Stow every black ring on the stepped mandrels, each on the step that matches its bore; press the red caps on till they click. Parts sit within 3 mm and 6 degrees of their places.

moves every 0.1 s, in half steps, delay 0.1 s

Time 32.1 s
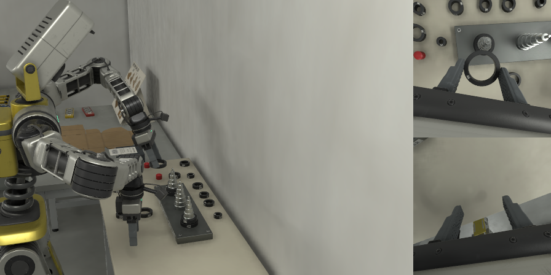C521 R453703564500600500506500400068e444626496 L464684655535594500498500400059e408615715

L562492409e566498417
L560500412
L548508429
L535512449
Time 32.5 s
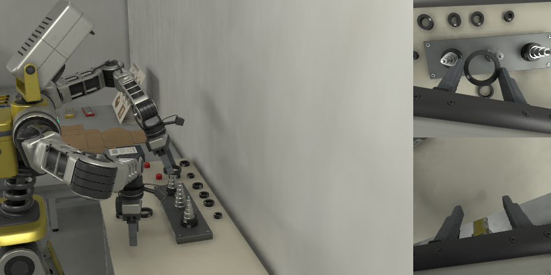C521 R452703564500600500506500400068e443626496 L479682633535594499497500400059e425615693

L519510474
hold
hold
L499500502500502500500
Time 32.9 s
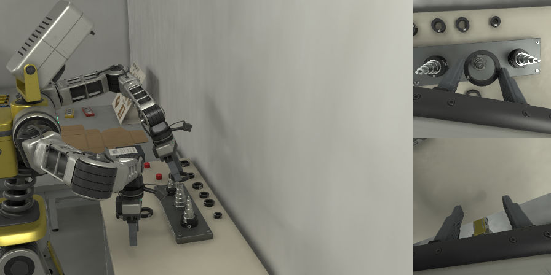C521 R453703564500600500506500400068e443626496 L482684628536593499497500400059e427617690

hold
hold
L502516501
L502536501
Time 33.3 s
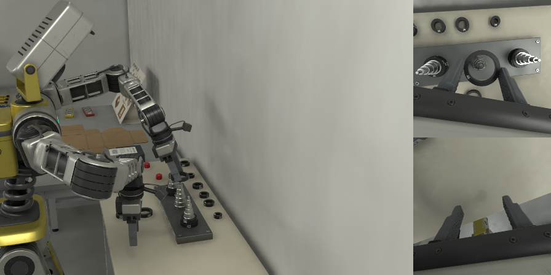C521 R453703564500600500506500400068e443626496 L482684628536593498496500400059e427617690

L502554501
L500564500
L500568500
L500566500
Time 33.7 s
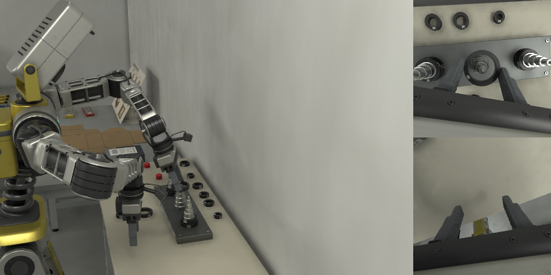C521 R452703564500600500506500400068e443626496 L482697628535593498496500400059e428625689

L500552500
L498536499
L500522500
L500518500
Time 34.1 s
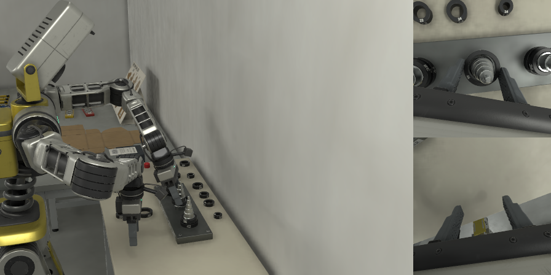C521 R453703564500600500506500400068e443626496 L483706628536593498496500400059e429629688

L500516500
L499516502
L499512502
L500504500
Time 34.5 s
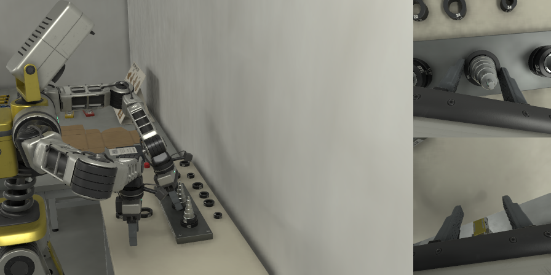C521 R453703564500600500506500400068e443626496 L482710628536593498496500400059e429631687

hold
hold
L500502500500500500510
hold
hold
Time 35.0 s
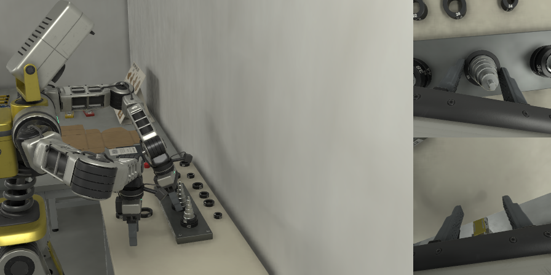C521 R452703564500600500506500400068e443626496 L482711629536593499496500400065e429632687

hold
L500482500
L500454500
L499426504500498500500
